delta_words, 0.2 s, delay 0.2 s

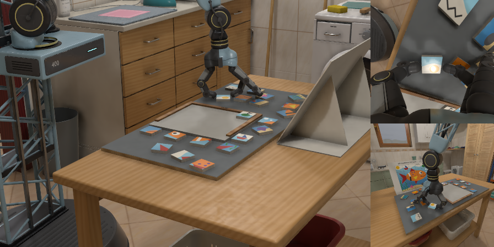R 116 644 2002, 7 100 -1, 100 -7 -7, 47, tips 0 -36 158, 30 120 161, 0 34 160, -30 124 157. Camera 667, -1 35 94, 100 3 0

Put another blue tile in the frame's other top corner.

R right 0 close 12t500505499i500504496m500494499r500499501
